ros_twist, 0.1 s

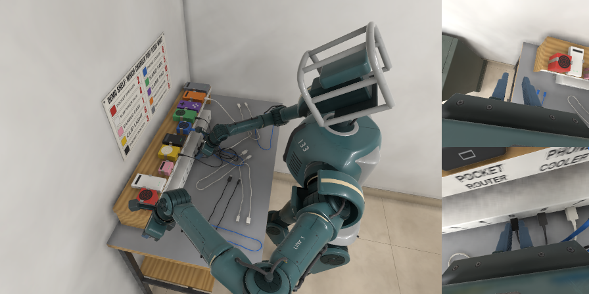R 553 -223 32, 55 0 -84, 1 -100 1, 15. L 534 323 279, 52 0 -86, 0 -100 0, 30. Base. Camera 218 692 1060, 17 -69 -71, -97 -23 -1

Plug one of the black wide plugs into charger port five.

right_twist: {linear: {x: 0.000, y: 0.000, z: 0.000}, angular: {x: 0.00, y: 0.00, z: 0.00}}
right_gripper: {position: 0.028}
left_twist: {linear: {x: 0.000, y: 0.000, z: 0.000}, angular: {x: 0.00, y: 0.00, z: 0.00}}
left_gripper: {position: 0.030}
cmd_vel: {linear: {x: 0.000, y: 0.000}, angular: {z: 0.00}}
